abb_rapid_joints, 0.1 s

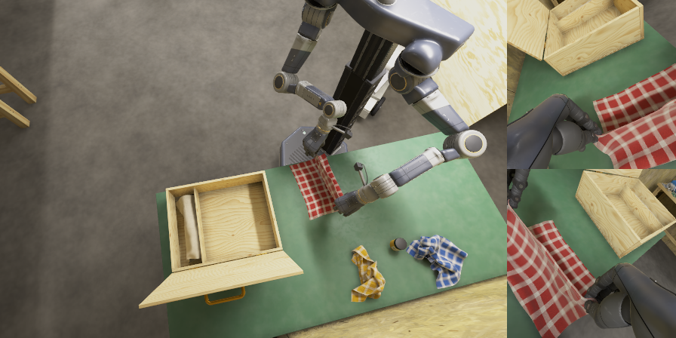R joints -15 35 -60 93 6 -100 80, 352 126 959, -18 11 -98, 98 -4 -18, 0, tips 16 49 121, 21 57 126, 3 54 124, -12 47 120, -28 52 109. L joints 81 74 -103 91 82 -52 -6, 451 352 960, -20 -5 -98, -93 31 18, 0, tips 13 -48 124, 22 -52 126, 4 -53 127, -12 -43 120, -28 -49 109. Torso joints 698. Base. Camera 923 337 2060, -26 -29 -92, -73 68 0
T_ROB_R: MoveAbsJ [-14.6,35.0,-60.4,93.2,5.6,-99.7,79.7], vmax, fine, tool0;
T_ROB_R: g_MoveTo 0.0;
T_ROB_R: Set_thumb [15.8,48.7,121.3];
T_ROB_R: Set_index [20.8,57.0,125.7];
T_ROB_R: Set_middle [3.1,53.9,124.1];
T_ROB_R: Set_ring [-11.8,46.8,120.0];
T_ROB_R: Set_little [-27.6,52.3,109.2];
T_ROB_L: MoveAbsJ [80.8,73.8,-102.8,91.1,82.0,-51.7,-5.8], vmax, fine, tool0;
T_ROB_L: g_MoveTo 0.0;
T_ROB_L: Set_thumb [12.8,-48.3,123.9];
T_ROB_L: Set_index [22.4,-51.9,126.2];
T_ROB_L: Set_middle [4.3,-53.0,126.9];
T_ROB_L: Set_ring [-11.7,-43.3,119.9];
T_ROB_L: Set_little [-27.8,-49.1,109.5];
Set_torso [697.9];
Set_base [0.0,0.0,0.0];

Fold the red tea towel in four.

T_ROB_R: MoveAbsJ [-12.3,35.4,-58.6,89.3,9.6,-97.1,77.6], vmax, fine, tool0;
T_ROB_R: Set_thumb [18.9,73.3,107.2];
T_ROB_R: Set_index [19.7,37.7,117.3];
T_ROB_R: Set_middle [4.2,46.7,120.4];
T_ROB_R: Set_ring [-11.8,47.4,119.7];
T_ROB_L: MoveAbsJ [74.1,73.8,-103.0,85.8,81.6,-53.4,-4.0], vmax, fine, tool0;
T_ROB_L: Set_thumb [19.7,-82.5,105.2];
T_ROB_L: Set_index [18.3,-27.7,114.7];
T_ROB_L: Set_middle [5.0,-40.3,120.1];
T_ROB_L: Set_little [-27.5,-49.6,109.4];
Set_base [0.1,-0.1,0.0];
